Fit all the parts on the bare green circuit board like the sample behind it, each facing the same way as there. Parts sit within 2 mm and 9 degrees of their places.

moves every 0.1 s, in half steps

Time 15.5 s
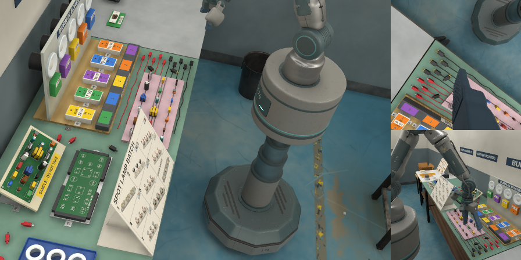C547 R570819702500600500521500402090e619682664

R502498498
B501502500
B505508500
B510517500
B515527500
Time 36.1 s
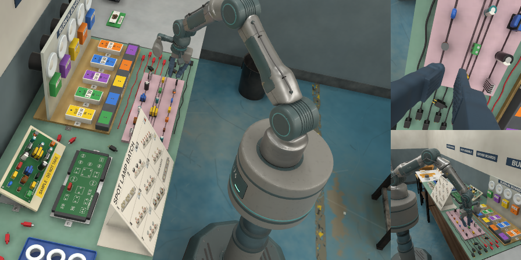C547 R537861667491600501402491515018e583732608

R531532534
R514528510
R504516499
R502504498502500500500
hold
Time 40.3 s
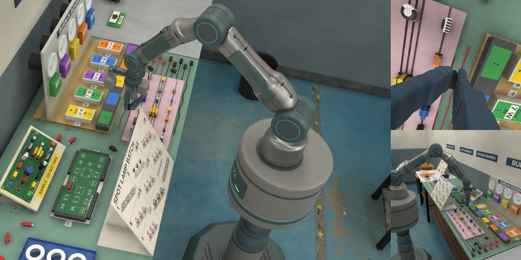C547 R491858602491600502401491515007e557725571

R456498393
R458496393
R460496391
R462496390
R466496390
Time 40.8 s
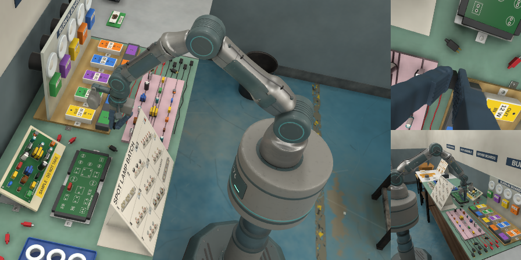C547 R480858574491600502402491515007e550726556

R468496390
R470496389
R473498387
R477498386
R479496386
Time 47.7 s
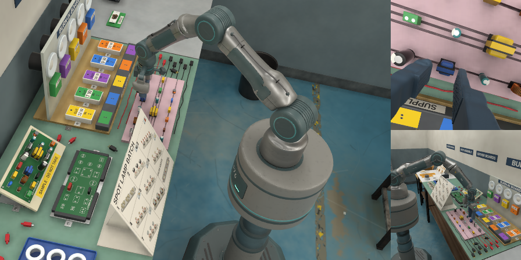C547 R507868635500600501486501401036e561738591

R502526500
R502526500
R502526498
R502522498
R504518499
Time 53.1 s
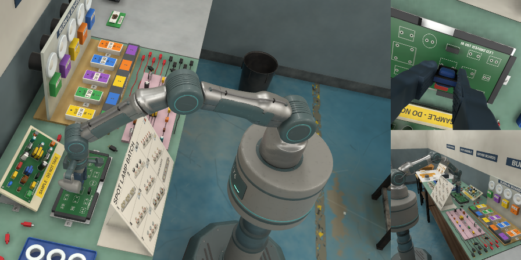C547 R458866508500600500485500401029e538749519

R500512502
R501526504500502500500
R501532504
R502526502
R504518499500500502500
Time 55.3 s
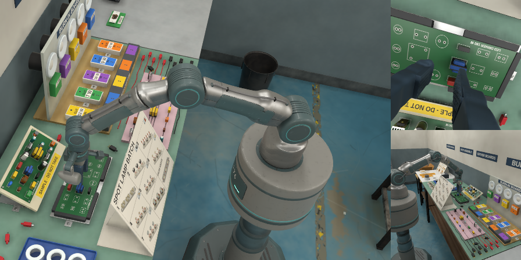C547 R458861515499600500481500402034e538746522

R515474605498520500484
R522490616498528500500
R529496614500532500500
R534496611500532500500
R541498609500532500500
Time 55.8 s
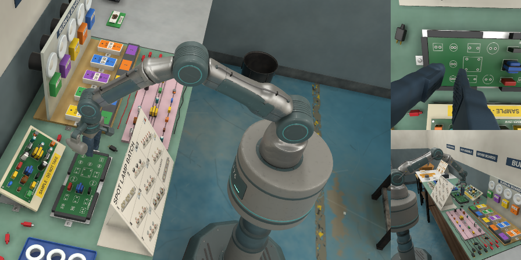C547 R464859544499600498456498410018e541738538

R543496608500534500500
R548498606500534500500
R550496603500534500500
R551496603500534500500
R555496602500532500500
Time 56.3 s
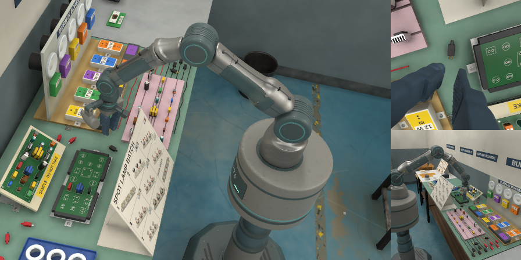C547 R476859572498600498431497428018e547731554

R558498601500532500500
R562498599500534500500
R562496598500534503500
R564496596500534503500
R566498594500532500500
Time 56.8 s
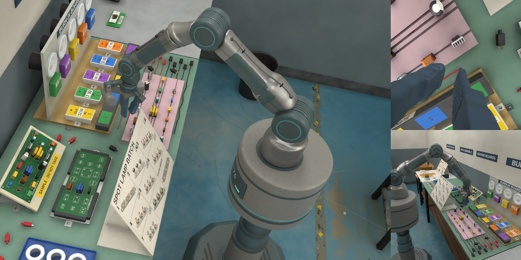C547 R492859598495600498413495452018e555726569

R568498592500532500500
R573496590502532501500
R577496587502534501500
R579496586500534500500
R581498584500534500500
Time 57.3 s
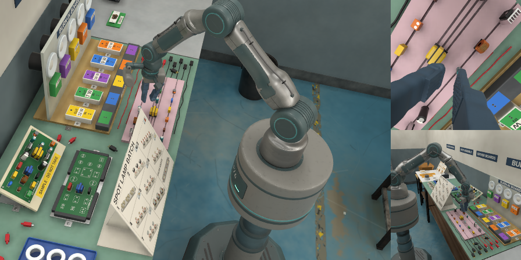C547 R511859622494600498402494480018e565723583

R585498581502532500500
R588500575502532500500
R591504567500532500500
R583516555500530502500
R570528540502526502500
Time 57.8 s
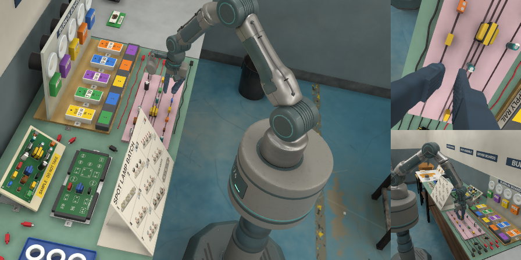C547 R533862639492600500401492508018e577722595

R543532522502518500500
R519530506502510498500
R504516500
hold
hold
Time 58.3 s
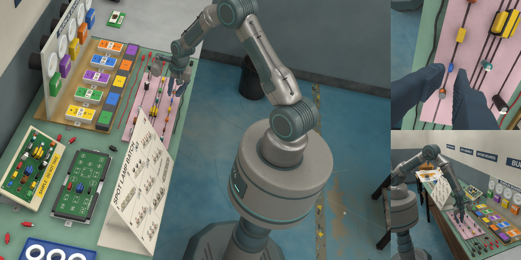C547 R537867641493600501401493514018e577725598

hold
R502516500500500502497
R502532500
R504544497
R504540497
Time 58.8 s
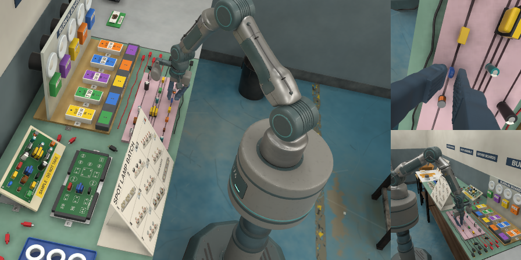C547 R537874641493600501401492514015e576729600

R504530497
R504516499
R504504499
hold
hold
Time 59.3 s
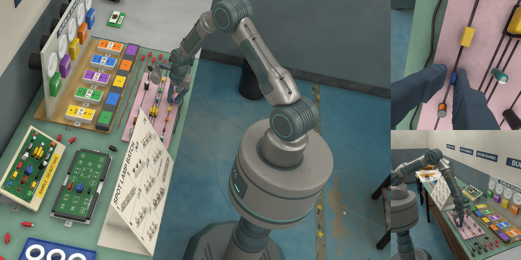C547 R537878641492600501401492514015e575732602

R502498498500500500492
hold
hold
hold
hold
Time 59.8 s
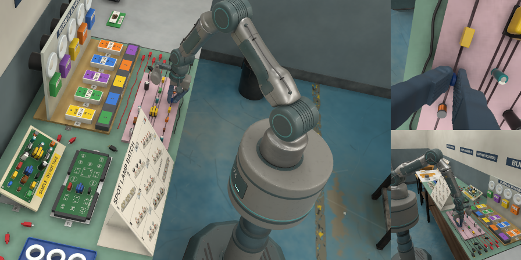C547 R537878641492600501401492514007e575732602

hold
R502496500500500500497
hold
hold
hold
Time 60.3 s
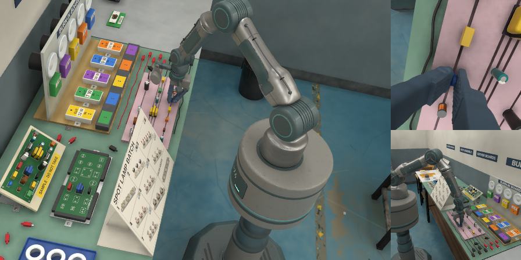C547 R537878641493600501401492514006e575732602

R502472498
R499444496
R490418489
R476414475
R451432456
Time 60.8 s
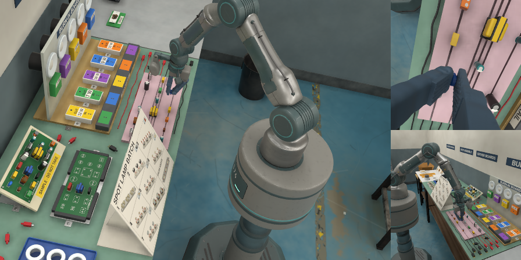C547 R533862638492600502401492514006e577722596

R431458439
R419480427
R416490423
R420496420
R422498418
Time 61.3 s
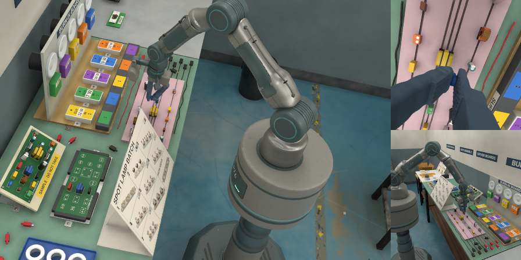C547 R512858619493600502401493514006e568720583

R424496418
R425496416
R427496413
R429498411
R431498409
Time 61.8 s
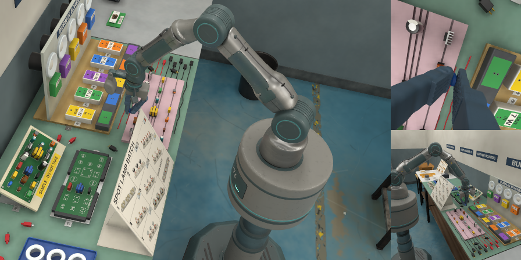C547 R492858597493600502401493514006e557724570

R435498408
R436496406
R440496405
R442496403
R444498401
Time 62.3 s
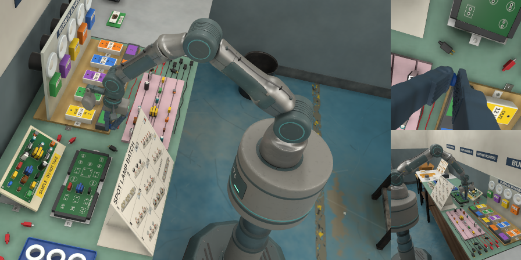C547 R477858575493600502401493514006e549728556

R445498399
R449496398
R451496398
R455496397
R457498395
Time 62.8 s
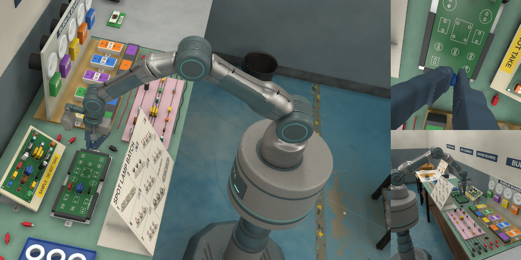C547 R462858546493600502401493514006e543735541

R459498395
R461498392
R463496392
R469496391
R470496391
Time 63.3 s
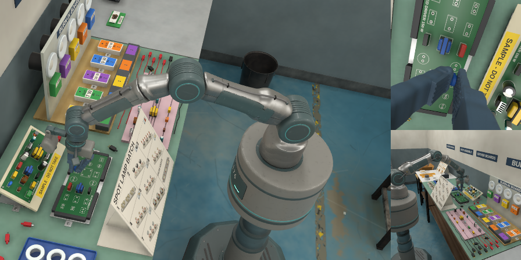C547 R452858518493600502401493514006e539744526

R473500391
R475508392
R481518406
R485528425
R492532457
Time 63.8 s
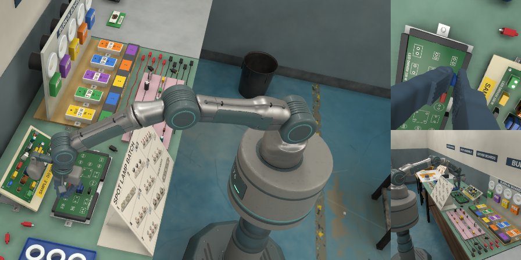C547 R446863494493600502401493514006e536759513

R498528484
R502514500
hold
R504498501
hold
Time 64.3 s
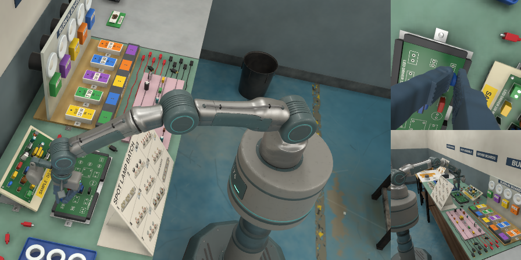C547 R445866493493600501401492514006e536763511

R502500502
R501512504
R499528504
R501532504
R502526502
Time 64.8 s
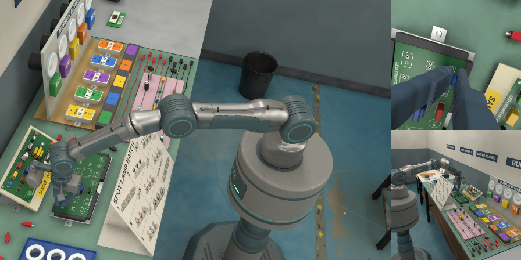C547 R445872494493600501401493514006e535768512

R504518501
R502512500500502500500
R502508500
R504508501
hold
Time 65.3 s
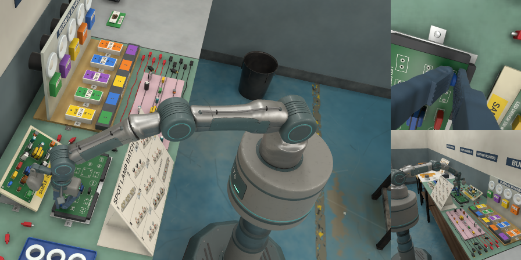C547 R445875494493600501401493515006e535771511

hold
R502500502500500500505
hold
hold
hold
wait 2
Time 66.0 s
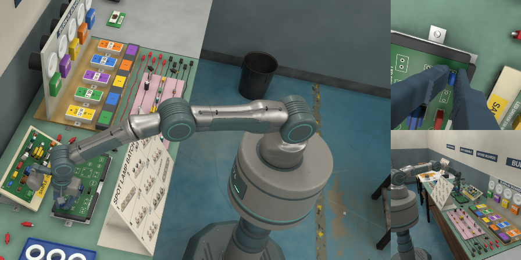C547 R445875494493600501401493515011e534772512

R502472502
R501446504
R497422521500496502500
R496422543500492500500
R490438574500486500500
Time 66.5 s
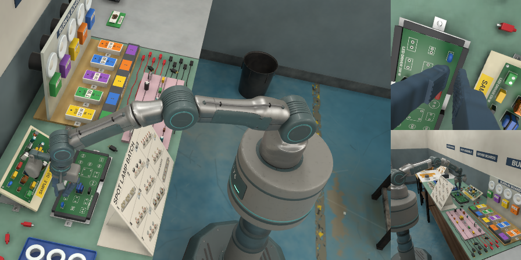C547 R443861500492600501401492511011e535761514

R491464596500480502518
R498486611500474504500
R508490612500470504500
R518496612500466504500
R526496608500466504500
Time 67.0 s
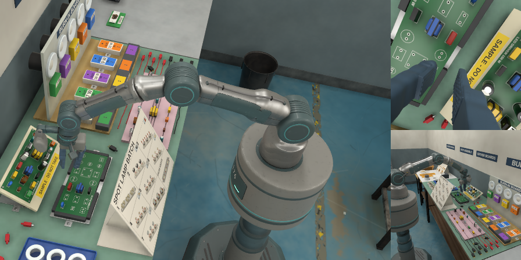C547 R444858528489599498402489485029e536751529

R535496607500466504500
R542496603499466504500
R549498601499466504500
R556498595499466504500
R561496592499466502500
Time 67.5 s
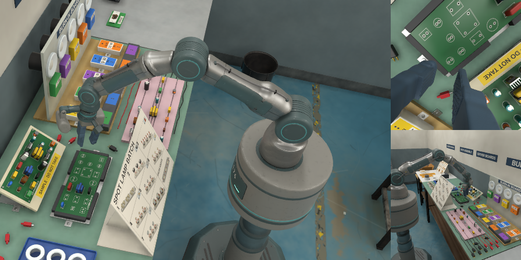C547 R456858555486599493411485457029e541739546

R568496588499466502500
R573496584499466502500
R577496580498468503500
R582496575498466503500
R588498569499466502500
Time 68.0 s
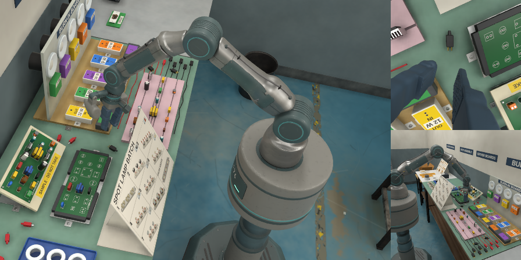C547 R475858576486598487429481432029e549730560

R593498564499466501500
R596496560499466501500
R601496552497466503500
R604498546497466502500
R608498538498466501500
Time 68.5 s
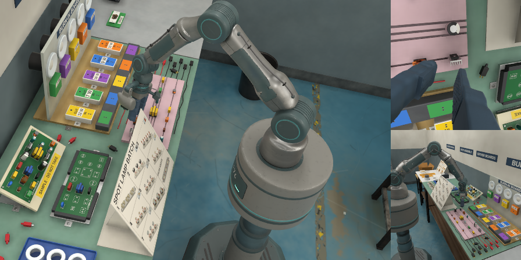C547 R501858590488597481453478415029e560721572

R610498528497466499500
R612500517497466499500
R611506510496466500500
R598518500496468500500
R578528495498474499500
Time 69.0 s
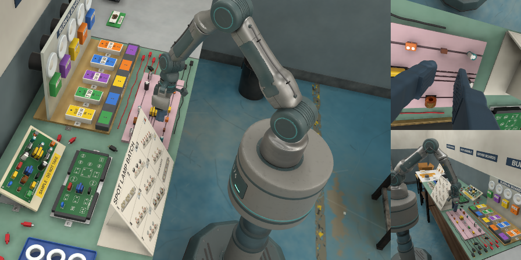C547 R528861594493597475479474406029e570716580

R546532495500482498500
R520528496500490500500
R506516497500494500500
hold
hold
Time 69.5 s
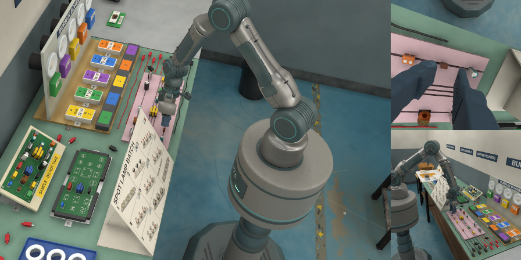C547 R531866593496597474486474404029e569719583

hold
R502526500500502500488
R500552502
R500554502
R500536502
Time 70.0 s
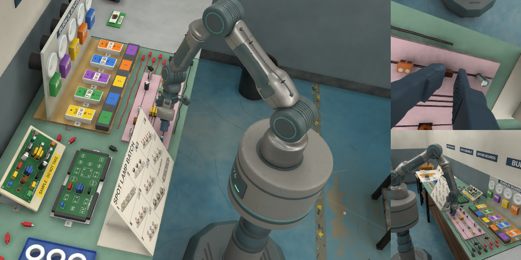C547 R531875594496596474486474405017e566725586

R504522499
R504514499
hold
R502500500
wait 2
R502498500500500500492
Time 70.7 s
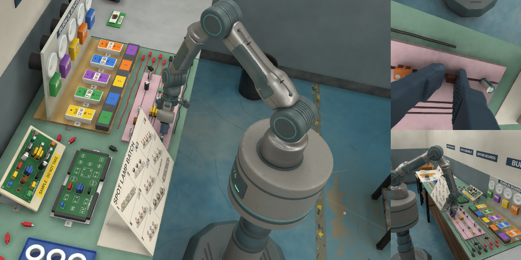C547 R531878594495597474485474405017e564728587

hold
hold
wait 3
R502496498500500500497
hold
hold
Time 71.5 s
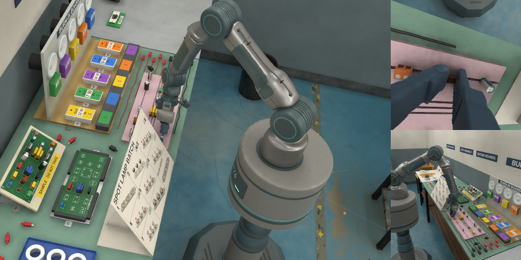C547 R531878594496596474485474405012e564728587

hold
R502470500
R500442500
R485418506
R466416513
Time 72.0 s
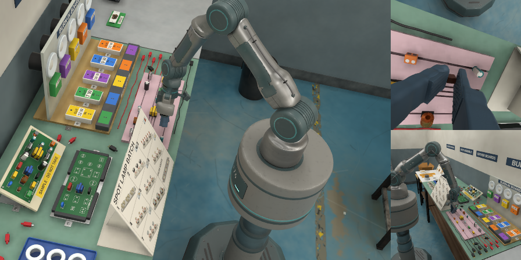C547 R529866595495597474485474405012e568721584

R432432520
R406458518
R389482501
R390492478
R398496453
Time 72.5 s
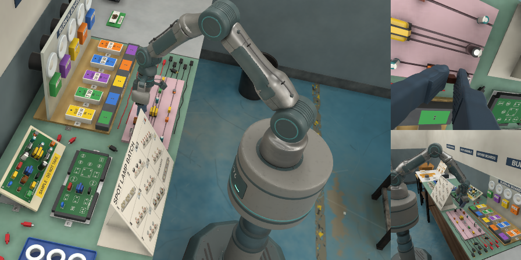C547 R504858595497597474485474405012e562724579

R407496433
R417498417
R426498410
R435498402
R440496398
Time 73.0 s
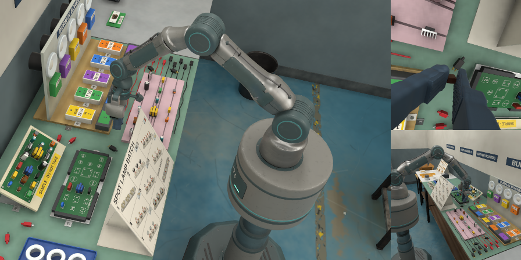C547 R485858576496597474485474405012e551730566

R448496395
R454498394
R455498391
R457496389
R463496388
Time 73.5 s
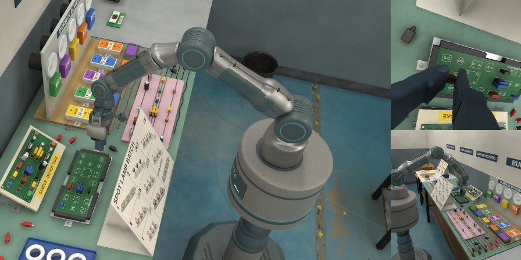C547 R471858548496597475485474404012e545733551

R467496388
R469498387
R467496386
R471498385
R473498385
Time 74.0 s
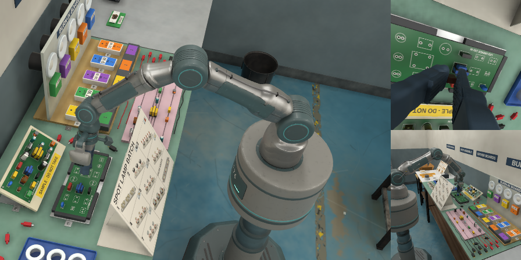C547 R462858519496597475485474404012e541738534

R475500386
R477504388
R479516400
R484528418
R493532453
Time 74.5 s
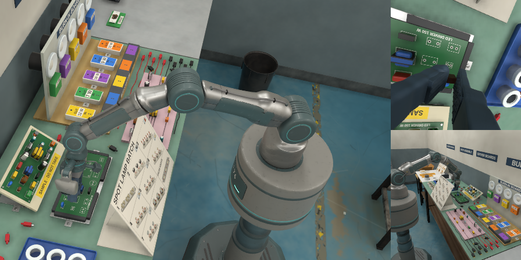C547 R456862492496597475485474404012e538748520

R499528482
R502514500
R502504502
hold
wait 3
R503498504
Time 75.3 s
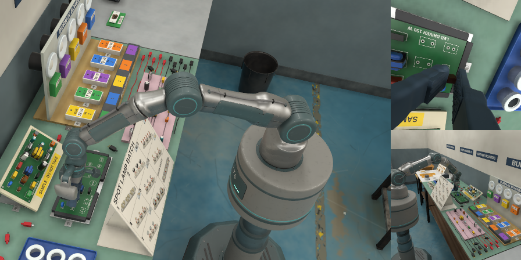C547 R455866490496597474485474405012e537751518

hold
hold
hold
R502512498
R502526498
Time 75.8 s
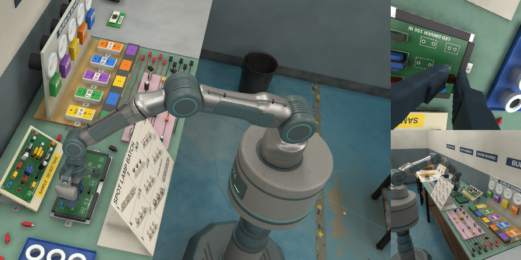C547 R455868490496597474485474405012e537752519

R502532500
R500524500
R502518502
R502512500
R504508499
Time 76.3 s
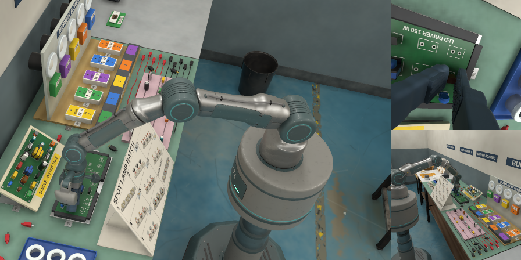C547 R455874490496597474485474405012e536757518

R504506499
R502504502
R502500502
hold
hold
R502498500500500500504
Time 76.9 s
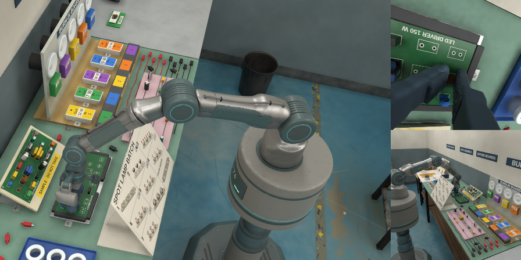C547 R455875490496597474485474405012e535758518

hold
hold
hold
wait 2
R502470500
R502444502
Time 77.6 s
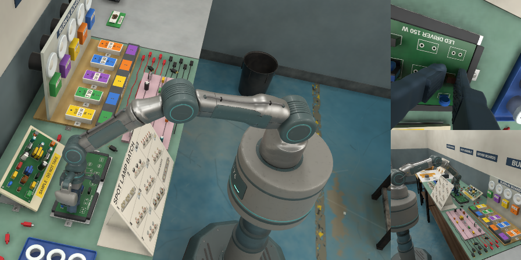C547 R455874490496597474485474405016e536757518

R503422520500504500500
R507424545500506500500
R506440578500510500500
R510468602502516500510
R512488616502522500500
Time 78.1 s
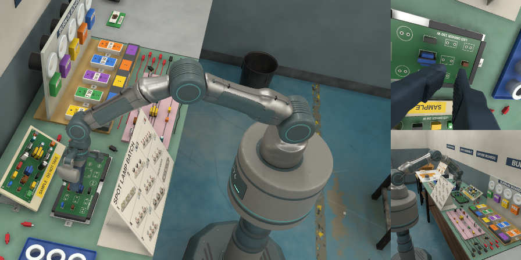C547 R456859504493597475478474406016e539743526

R514494616502526500500
R517496616504528499500
R520498613504530499500
R523498614504530499500
R524496612504530498500
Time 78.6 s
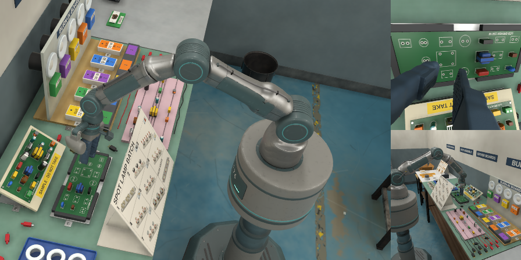C547 R460858534488597479455476414026e542736541

R529498611504530498500
R530498610502530499500
R533496610502528499500
R536496611503528498500
R540498607503530497500
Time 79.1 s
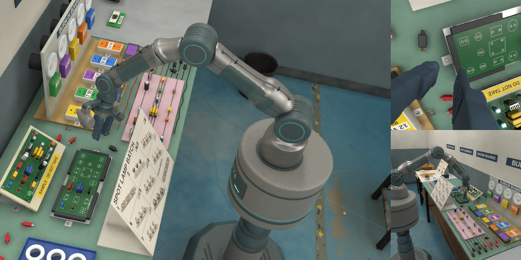C547 R468858564485597484434478429026e547732556

R541498606503530497500
R544498607503530497500
R546496606504530498500
R550496605504530498500
R553496602502528497500
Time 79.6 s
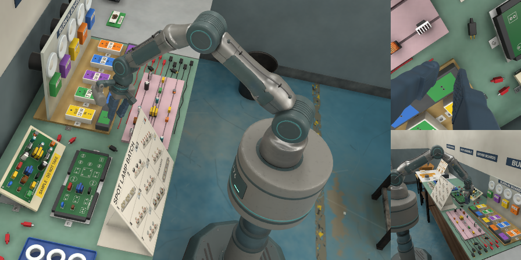C547 R478859589483598489418480447026e553729570

R555498602501528498500
R557498600501530498500
R559498598504530497500
R562496597503530497500
R563498597503530497500
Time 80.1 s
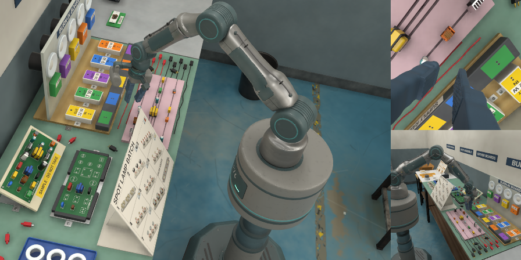C547 R494859618483598495405482473026e561728583

R567498597501530498500
R568498594500528498500
R571496592501528496500
R574500588502528496500
R574506584502528498500
